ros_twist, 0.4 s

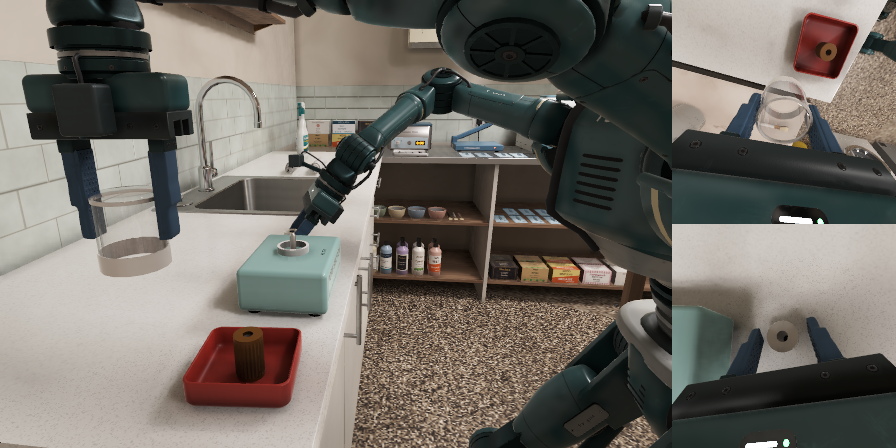R 587 -117 30, 58 18 -79, 29 -96 0, 56. L 594 329 198, -1 0 -100, -99 -11 1, 57. Camera 356 644 302, 17 -94 -29, -98 -18 -1

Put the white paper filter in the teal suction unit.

right_twist: {linear: {x: 0.001, y: 0.000, z: 0.000}, angular: {x: -0.02, y: 0.01, z: 0.00}}
right_gripper: {position: 0.004}
left_twist: {linear: {x: 0.000, y: 0.000, z: 0.000}, angular: {x: 0.00, y: 0.00, z: 0.00}}
left_gripper: {position: 0.047}
